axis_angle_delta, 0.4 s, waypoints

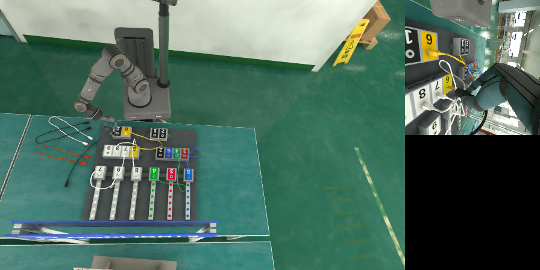R 315 -149 166, 64 13 -75, -21 98 -1, 3, tips 13 27 104, 13 48 106, 6 38 52. Base. Camera 970 85 1366, -44 20 -88, 14 98 15

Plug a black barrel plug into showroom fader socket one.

position: -0.5 0.0 0.2; rotation: 0.06 -0.97 -0.23 0.2; gripper: 0.0; thumb: 0.0 0.7 -0.2; index: 0.1 -0.8 -0.3; middle: 0.0 0.0 0.0
base: -6.0 -0.1 0.0
